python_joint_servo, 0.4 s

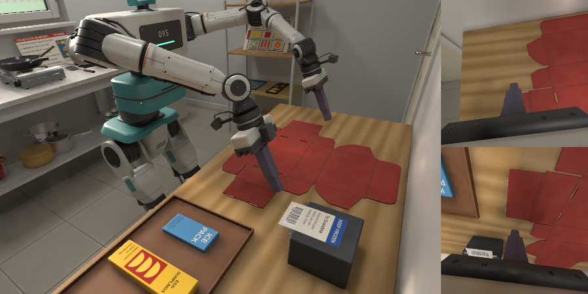R joints 103 29 -124 71 -87 48 -135, 677 -233 57, 42 0 -91, 1 100 1, 0. L joints 102 29 -124 69 -86 48 42, 682 239 57, 42 0 -91, -1 -100 0, 0. Torso joints 322. Base. Camera 867 -748 480, -49 72 -50, 84 54 -5
right.servo_j([1.790, 0.504, -2.169, 1.232, -1.522, 0.846, -2.365])
right.gripper.move(0.000)
left.servo_j([1.783, 0.501, -2.168, 1.201, -1.506, 0.843, 0.725])
left.gripper.move(0.000)
torso.move(0.322)
base.move(0.000, 0.000, 0.000)

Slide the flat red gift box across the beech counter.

right.servo_j([1.712, 0.469, -2.184, 1.180, -1.567, 0.787, -2.329])
left.servo_j([1.697, 0.471, -2.172, 1.132, -1.527, 0.785, 0.720])
